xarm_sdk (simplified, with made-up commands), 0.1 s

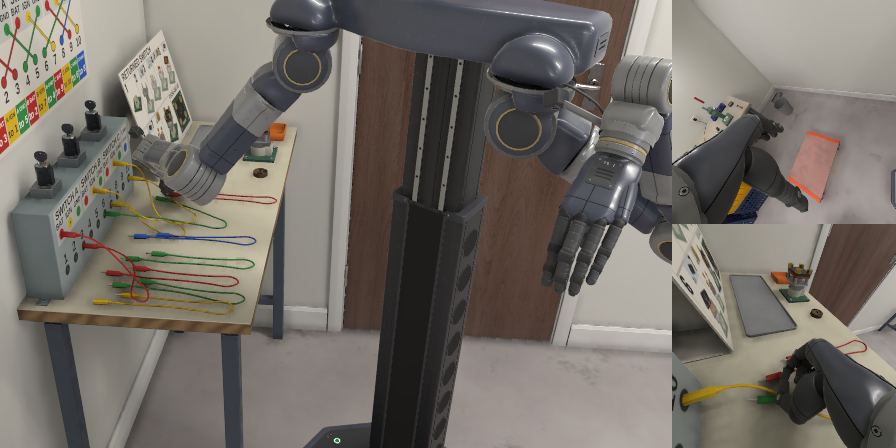R -30 -699 19, -6 -42 -90, -99 15 0, 0, tips 18 40 106, 20 50 107, 6 44 67, -10 41 60, -22 40 54. L 265 366 406, 0 0 -100, -100 0 0, 96, tips 15 12 123, 21 -106 124, 4 -106 125, -13 -107 122, -28 -104 102. Base. Camera 1074 550 885, -72 -48 -50, -58 81 5
right.set_servo_cartesian([-30.1, -699.4, 19.4, 179.8, -25.3, -98.3])
right.set_gripper_position(0)
right.move_thumb(17.6, 39.9, 106.3)
right.move_index(19.7, 49.7, 107.3)
right.move_middle(6.4, 43.8, 66.8)
right.move_ring(-10.2, 41.2, 59.7)
right.move_little(-21.6, 40.4, 54.1)
left.set_servo_cartesian([265.3, 366.5, 405.8, 179.9, 0.0, -90.0])
left.set_gripper_position(850)
left.move_thumb(15.0, 12.0, 123.1)
left.move_index(21.1, -105.7, 124.2)
left.move_middle(4.0, -106.2, 125.3)
left.move_ring(-12.6, -106.9, 121.5)
left.move_little(-28.2, -104.4, 102.2)
base.move(0.0, 0.0, 0.0)

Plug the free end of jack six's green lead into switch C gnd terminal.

right.set_servo_cartesian([-26.7, -694.9, 12.0, 179.9, -23.7, -97.8])
right.move_thumb(17.6, 38.9, 105.3)
right.move_index(18.7, 53.7, 106.3)
right.move_middle(6.4, 44.8, 69.8)
right.move_ring(-10.2, 40.2, 62.7)
right.move_little(-21.6, 40.4, 56.1)
left.set_servo_cartesian([265.5, 366.3, 405.8, 179.9, -0.1, -90.0])
